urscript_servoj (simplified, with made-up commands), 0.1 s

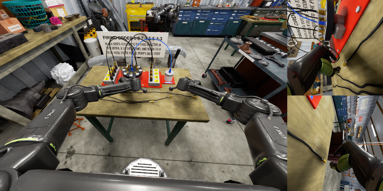R joints 70 35 -88 78 19 -93 57, 594 -351 54, -13 -65 -74, 94 -32 12, 14, tips 15 26 124, 15 68 126, 6 43 74, -10 40 66, -21 39 59. L joints 70 20 -90 77 18 -95 56, 605 201 53, 1 66 -75, -99 -10 -11, 14, tips 15 -27 124, 15 -68 125, 6 -43 74, -10 -40 66, -21 -39 59. Torso joints 455. Base. Head 3 49. Camera 102 4 571, 65 4 -76, 6 -100 0
right: servoj([1.2162, 0.6064, -1.5394, 1.3532, 0.3252, -1.6151, 0.9916])
right: rq_move(218)
right: set_thumb([0.015, 0.026, 0.124])
right: set_index([0.015, 0.068, 0.126])
right: set_middle([0.006, 0.043, 0.074])
right: set_ring([-0.010, 0.040, 0.066])
right: set_little([-0.021, 0.039, 0.059])
left: servoj([1.2285, 0.3461, -1.5765, 1.3390, 0.3061, -1.6538, 0.9702])
left: rq_move(218)
left: set_thumb([0.015, -0.027, 0.124])
left: set_index([0.015, -0.068, 0.125])
left: set_middle([0.006, -0.043, 0.074])
left: set_ring([-0.010, -0.040, 0.066])
left: set_little([-0.021, -0.039, 0.059])
set_torso([0.455])
set_base([0.000, 0.000, 0.0000])
set_head([0.0559, 0.8608])

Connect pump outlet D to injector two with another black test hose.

right: servoj([1.2146, 0.5796, -1.5683, 1.3101, 0.3255, -1.6338, 0.9315])
right: set_thumb([0.015, 0.027, 0.124])
right: set_little([-0.022, 0.040, 0.059])
left: servoj([1.2289, 0.3203, -1.6100, 1.2804, 0.3046, -1.6612, 0.9045])
left: set_index([0.015, -0.067, 0.125])
left: set_middle([0.006, -0.044, 0.074])
left: set_ring([-0.010, -0.041, 0.066])
left: set_little([-0.021, -0.039, 0.058])
set_base([0.000, 0.000, -0.0005])
set_head([0.0530, 0.8608])
